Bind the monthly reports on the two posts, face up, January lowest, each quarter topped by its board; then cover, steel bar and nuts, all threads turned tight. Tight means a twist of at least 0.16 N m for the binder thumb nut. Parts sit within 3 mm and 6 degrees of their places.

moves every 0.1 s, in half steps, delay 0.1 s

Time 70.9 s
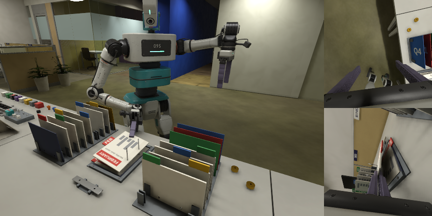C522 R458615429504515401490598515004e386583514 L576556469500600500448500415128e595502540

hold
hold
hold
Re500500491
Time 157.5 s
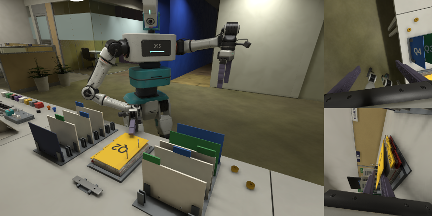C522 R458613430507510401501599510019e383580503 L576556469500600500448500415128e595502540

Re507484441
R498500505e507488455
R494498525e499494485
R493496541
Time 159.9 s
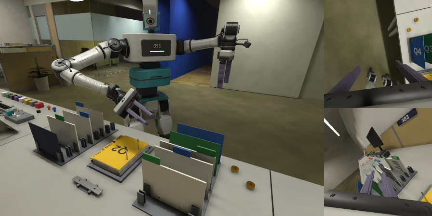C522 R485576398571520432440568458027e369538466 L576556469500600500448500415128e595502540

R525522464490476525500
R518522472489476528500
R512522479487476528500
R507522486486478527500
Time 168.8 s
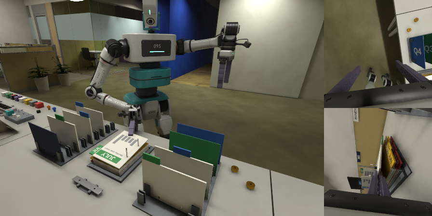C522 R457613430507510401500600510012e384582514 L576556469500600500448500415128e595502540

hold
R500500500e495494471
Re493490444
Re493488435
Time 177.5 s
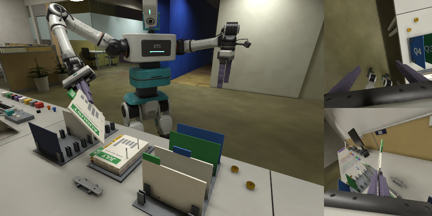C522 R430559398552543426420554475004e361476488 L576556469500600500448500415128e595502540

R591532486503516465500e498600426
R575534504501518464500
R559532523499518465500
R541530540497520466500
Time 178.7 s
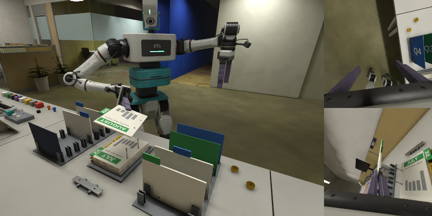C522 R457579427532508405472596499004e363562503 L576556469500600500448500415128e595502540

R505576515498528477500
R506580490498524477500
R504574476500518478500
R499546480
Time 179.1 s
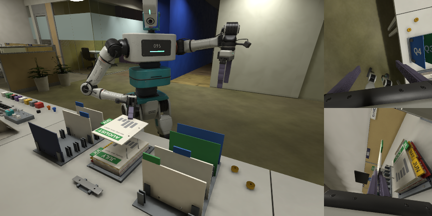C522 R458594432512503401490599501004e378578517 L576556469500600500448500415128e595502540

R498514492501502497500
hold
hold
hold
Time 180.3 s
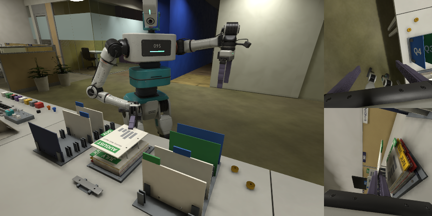C522 R458604429506503400495600503004e384582518 L576556469500600500448500415128e595502540

hold
hold
hold
R500512500503500496500
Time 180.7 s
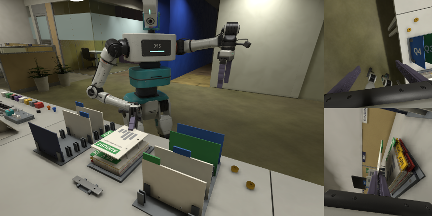C522 R458605429506503400495600503004e385582517 L576556469500600500448500415128e595502540

R500526500506500495500
R500530500508500494500
R502528499508500494512
R500518500505500497500
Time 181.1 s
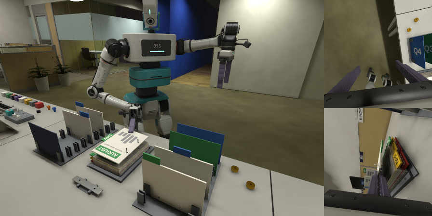C522 R458610429506507400499600507004e385582518 L576556469500600500448500415128e595502540

R500506500502500499500
hold
Re497500488
R502498499e492496464
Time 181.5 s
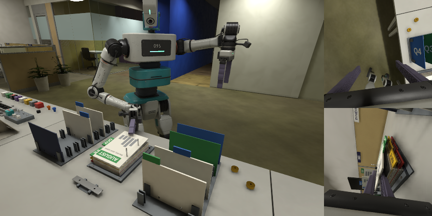C522 R458612429506509401500600510016e386583518 L576556469500600500448500415128e595502540

Re489492443
Re491488434
Re493486435
Re498486435
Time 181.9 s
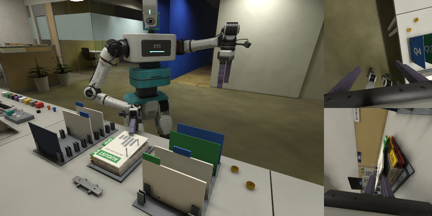C522 R458612429506509401500600509016e384581507 L576556469500600500448500415128e595502540

Re501486437
Re505484440
Re508482443
R499500507e508486456
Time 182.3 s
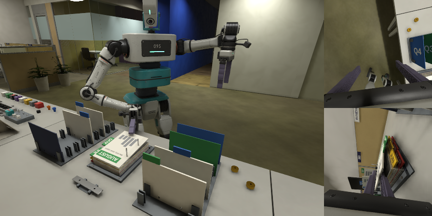C522 R458612429506509401500600509016e384578494 L576556469500600500448500415128e595502540

R494498525e501494484
R493496541
R492496548
R492484535500496504511e483498519
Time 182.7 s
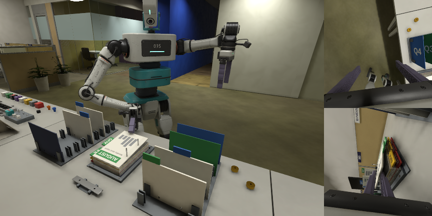C522 R457611434506509401500600509016e384576489 L576556469500600500448500415128e595502540

R490452498498488514500
R490422474498482523500
R494404474498478528500
R499402480496476529500
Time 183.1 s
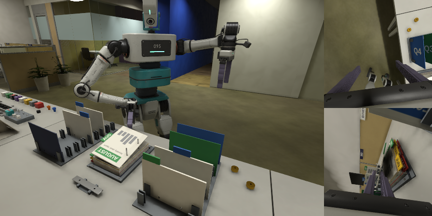C522 R455602436513510401490599509016e377570488 L576556469500600500448500415128e595502540

R510402475491476527500
R520410464489476528500
R530422446488476526500
R534438433488476526500
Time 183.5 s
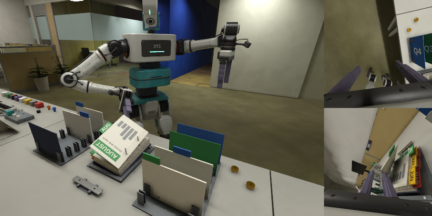C522 R457583430529512405467595502028e367553479 L576556469500600500448500415128e595502540

R536454423486474527500
R538468418486476527500
R537482416486476527500
R532494414489476528500
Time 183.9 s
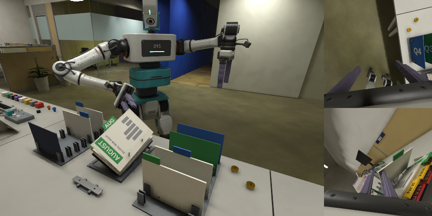C522 R465572415544511411451586486027e364541473 L576556469500600500448500415128e595502540

R525502413489476528500
R521512413488476526500e509484482
R513526412489478528500
R504540412491478528500
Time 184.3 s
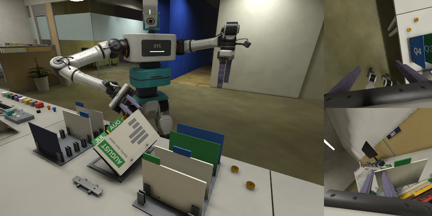C522 R472568400557511418441574469030e365535469 L576556469500600500448500415128e595502540

R501544418491478528500
R503530428488476526500
R500528434488476526500
R496530440490478525500
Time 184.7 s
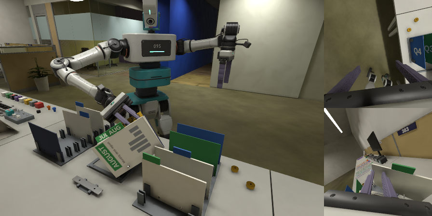C522 R475574382570516431435556448027e368537466 L576556469500600500448500415128e595502540

R489532450491484524500
R481536451491490522500
R481542447489490523500
R481548442485488525500
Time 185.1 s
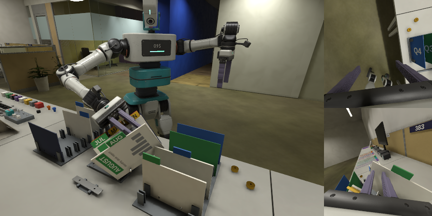C522 R476576374578526443438542434026e373547467 L576556470500600500448500415128e595502540

R484556443482486528500
R493562448481488529500
R510568464481486529500
R521566474480482527500
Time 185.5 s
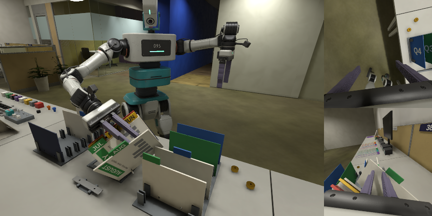C522 R473580366579539453441525423025e381549461 L576556469500600500448500415128e595502540

R526586472478482528500
R542606471478480524500
R540614481480482518500 L501506488
R517610494
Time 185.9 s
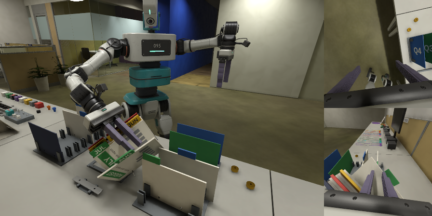C522 R478582362574554459449505414028e392546453 L576556470500600499448500415128e595502540

R496510491503502496500
R499470489
R502434499495498494500
hold
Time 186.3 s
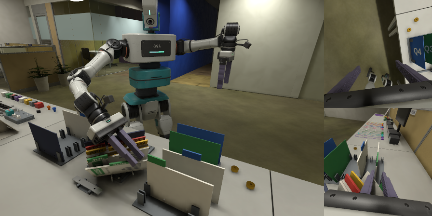C522 R478589359571559461451502413027e394546452 L576557468500600501448501415128e595502540

hold
hold
hold
hold
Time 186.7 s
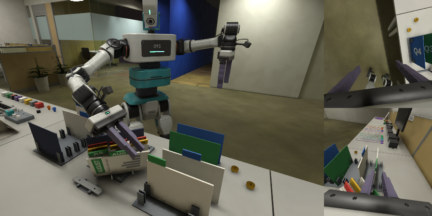C522 R479585359572557460451501413027e394545452 L576556469500600500448500415128e595502540

hold
L499502498
hold
hold
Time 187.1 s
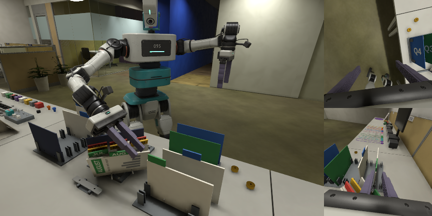C522 R479585359572556460451501413027e394546452 L576556469500600500448500415128e595502540

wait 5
R500496500
R500472500
R497448499499500498500
R490446498497504484500
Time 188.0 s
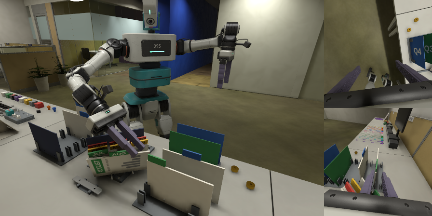C522 R479582359572556460451501413027e393545452 L576556469500600500448500415128e595502540

R486460493494506469500
R481480493493508466500
R482490495492512464500
R490494498492514464500
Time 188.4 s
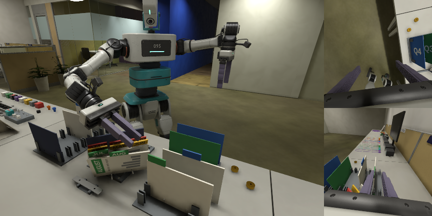C522 R476573358579541455448507415027e388547455 L576556469500600500448500415128e595502540

R500496500493516466500
R512494501496520469500
R518490500499524470500
R523484493504526471500
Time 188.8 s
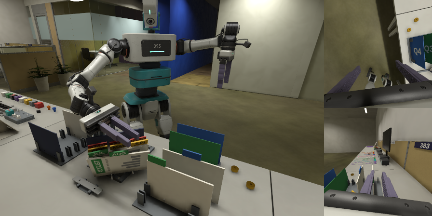C522 R476572358581518444441517421027e387557463 L576556469500600500448500415128e595502540

R527482487507526472500
R524482475512524474500
R520490464517522476500
R511496448523520478500
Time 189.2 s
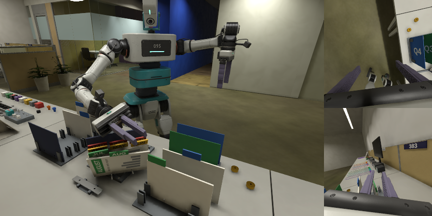C522 R481569355571506430432535435027e390561464 L576556469500600500448500415128e595502540

R503504441527518483500
R491510435530520488500
R484516434531522492500
R479524437529524495500
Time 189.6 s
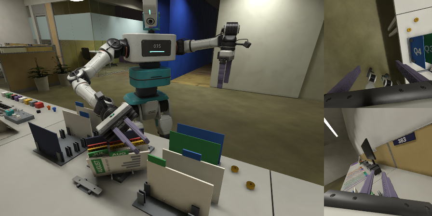C522 R483569343561511421430555454027e394547452 L576556469500600500448500415128e595502540

R480528443528526498500
R479528457525528501500
R481524469521532503500
R484520485519534507500
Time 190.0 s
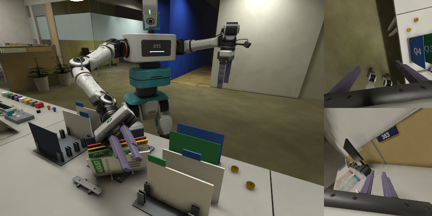C522 R478573331545526415426564480027e403531444 L576556469500600500448500415128e595502540

R490516498519532511500
R496508511519532513500
R500500522521532512500
R501496535521530512500
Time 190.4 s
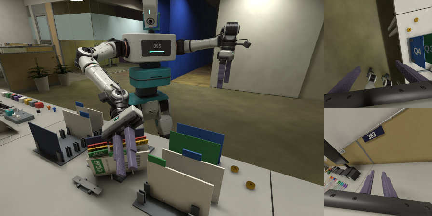C522 R475576329522540411420560507027e413521440 L576556469500600500448500415128e595502540

R504494545522530514500
R501492553522530514500
R500492560521530512500
R494492567521530512500
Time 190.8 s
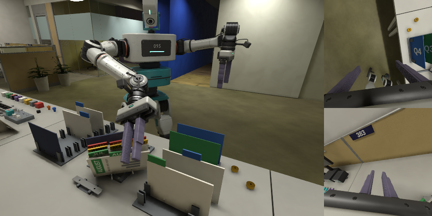C522 R476574338497554416419548534027e422514439 L576556469500600500448500415128e595502540

R491492573522530514500
R485494580522530514500
R482498584520530515500
R479500585519530513500
